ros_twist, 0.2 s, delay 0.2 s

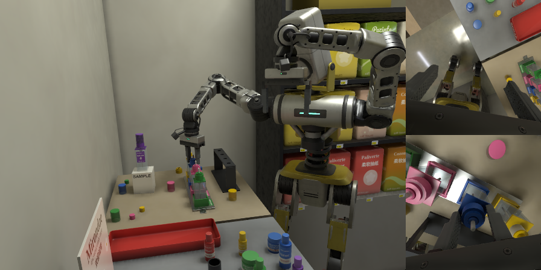R 209 -476 952, -1 0 -100, -18 -98 0, 42. L 404 -10 1237, 0 0 -100, 0 -100 0, 110. Base. Camera 1290 244 1395, -83 -51 -24, -51 86 -5

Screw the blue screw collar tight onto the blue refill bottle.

right_twist: {linear: {x: -0.001, y: 0.001, z: 0.000}, angular: {x: 0.00, y: 0.00, z: -1.94}}
right_gripper: {position: 0.026}
left_twist: {linear: {x: 0.000, y: 0.000, z: 0.000}, angular: {x: 0.00, y: 0.00, z: 0.00}}
left_gripper: {position: 0.110}
cmd_vel: {linear: {x: 0.000, y: 0.000}, angular: {z: 0.00}}
